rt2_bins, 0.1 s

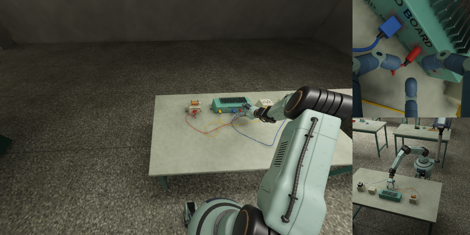R 651 -293 60, 71 7 -70, 35 -90 27, 32, tips 0 -24 133, 21 12 133, -21 12 133. Base. Camera 45 211 736, 62 1 -78, 1 -100 0

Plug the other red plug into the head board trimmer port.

0 124 127 136 128 128 128 198 128 128 128 128 128 128 128 128 128 128 128 128
